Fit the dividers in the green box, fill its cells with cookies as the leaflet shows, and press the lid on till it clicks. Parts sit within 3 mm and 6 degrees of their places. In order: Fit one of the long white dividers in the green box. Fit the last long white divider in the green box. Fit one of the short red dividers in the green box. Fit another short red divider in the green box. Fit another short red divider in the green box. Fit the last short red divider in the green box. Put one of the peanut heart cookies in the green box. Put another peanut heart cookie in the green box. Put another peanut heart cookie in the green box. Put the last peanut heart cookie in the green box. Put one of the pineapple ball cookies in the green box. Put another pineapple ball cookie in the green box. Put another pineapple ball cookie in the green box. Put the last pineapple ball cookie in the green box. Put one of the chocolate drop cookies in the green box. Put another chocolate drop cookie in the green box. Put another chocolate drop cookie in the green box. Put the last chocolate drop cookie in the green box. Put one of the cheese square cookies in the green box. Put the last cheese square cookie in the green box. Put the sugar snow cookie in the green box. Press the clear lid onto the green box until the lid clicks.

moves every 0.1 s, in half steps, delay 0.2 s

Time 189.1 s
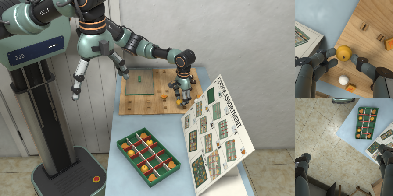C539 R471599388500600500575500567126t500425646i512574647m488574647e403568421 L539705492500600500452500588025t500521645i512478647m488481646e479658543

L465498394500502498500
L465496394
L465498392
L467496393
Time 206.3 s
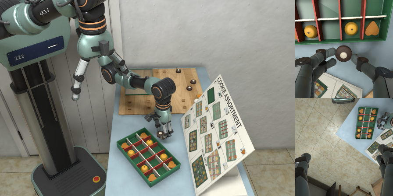C539 R471599388500600500575500567126t500425646i512574647m488574647e403568421 L513706439500600500451500587028t500522646i512477647m488478646e460663499

L489508477
hold
L498498502
hold
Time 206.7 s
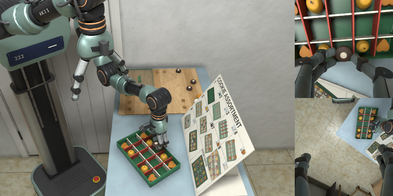C539 R471599388500600500575500567126t500425646i512574647m488574647e403568421 L511708434500600501452499588028t500522646i512477647m488478646e458660493

hold
hold
L500500502
hold
L500498502
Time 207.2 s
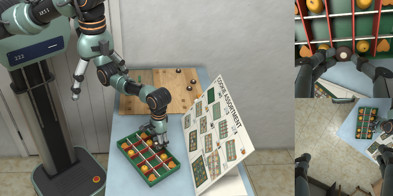C539 R471599388500600500575500567126t500425646i512574647m488574647e403568421 L511708434500600500452500588028t500522646i512477647m488478646e458660493

hold
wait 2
L498508502
L498518502
L498520502
